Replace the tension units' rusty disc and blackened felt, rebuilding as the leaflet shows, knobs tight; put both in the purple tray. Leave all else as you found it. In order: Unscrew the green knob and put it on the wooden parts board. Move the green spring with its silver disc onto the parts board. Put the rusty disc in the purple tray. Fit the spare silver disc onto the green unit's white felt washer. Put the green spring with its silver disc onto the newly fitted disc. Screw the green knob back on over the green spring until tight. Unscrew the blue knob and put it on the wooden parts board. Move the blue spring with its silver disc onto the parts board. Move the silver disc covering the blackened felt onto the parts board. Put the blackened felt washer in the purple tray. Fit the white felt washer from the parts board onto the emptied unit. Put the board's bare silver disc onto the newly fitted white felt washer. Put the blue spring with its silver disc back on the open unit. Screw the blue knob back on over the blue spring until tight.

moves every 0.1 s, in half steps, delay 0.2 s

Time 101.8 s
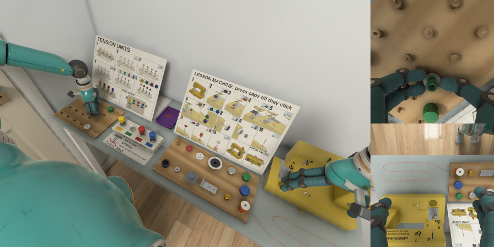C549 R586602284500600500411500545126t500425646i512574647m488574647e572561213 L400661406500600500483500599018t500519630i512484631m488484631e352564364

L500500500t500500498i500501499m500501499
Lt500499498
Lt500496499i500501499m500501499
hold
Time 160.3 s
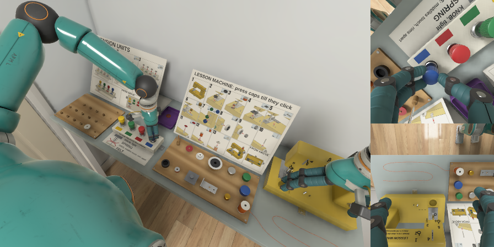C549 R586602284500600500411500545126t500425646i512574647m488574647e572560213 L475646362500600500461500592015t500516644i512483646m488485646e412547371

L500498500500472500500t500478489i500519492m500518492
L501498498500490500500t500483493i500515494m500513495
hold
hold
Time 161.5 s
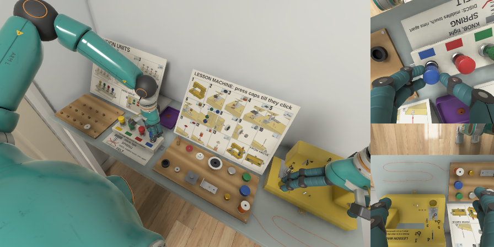C549 R586602284500600500411500545126t500425646i512574647m488574647e572560213 L475645362500600500444500583022t500520644i512481646m488482646e412546370

L502500501500606500500
L503500500500606500500i500499500m500499500
L501500498500606500500
L501502498500606500500m500498500e495514506
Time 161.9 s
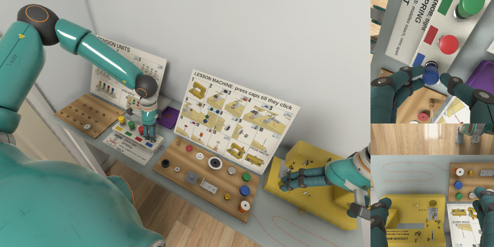C549 R586602284500600500411500545126t500425646i512574647m488574647e572561213 L475645362500600500510500599023t500521644i512480646m488481646e411550373

L501502498500606500500t500501501
L501500498501606498500t500502501
L500500500501606498500i500499500e491512506
L498500499500606500500
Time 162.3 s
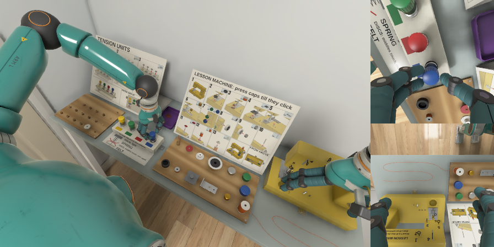C549 R586602284500600500411500545126t500425646i512574647m488574647e572561213 L476645362500600500584500555025t500521645i512479646m488479646e409554374

L501500498500608500500
L500502497500606500500e496512505
L498498499500606500500
L498500499500606500500
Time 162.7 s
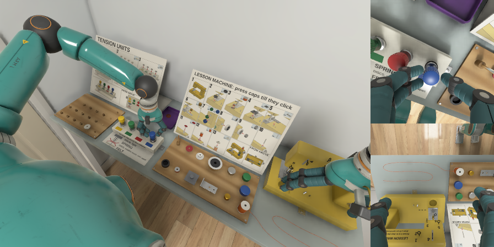C549 R586602284500600500411500545126t500425646i512574647m488574647e572560213 L476645361500600500598500478027t500522645i512479646m488479646e408557376

L500500500500606500500e495510504
L498502499500608500500
L498500499500606500500
L498502499500606500500e495510504
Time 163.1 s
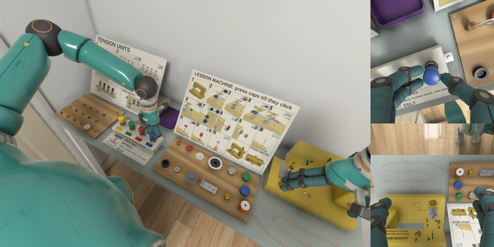C549 R586602284500600500411500545126t500425646i512574647m488574647e572561213 L475645361500600500553500415027t500522645i512478646m488479646e407559377

L499498502500606500500
L499498502500608500500
L497500500500606500500e496506502
L498500499500606500500
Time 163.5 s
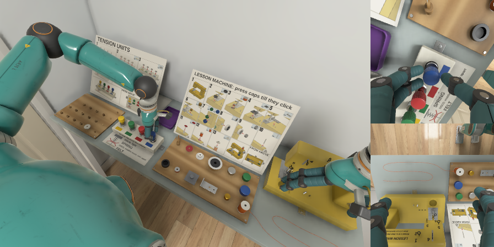C549 R586602284500600500411500545126t500425646i512574647m488574647e572561213 L475645361500600500476500403027t500522645i512478646m488479646e406562377

L500500500500606500500
L499500502500602500500e496508502
L499502502500580500500
L500500503500554500500
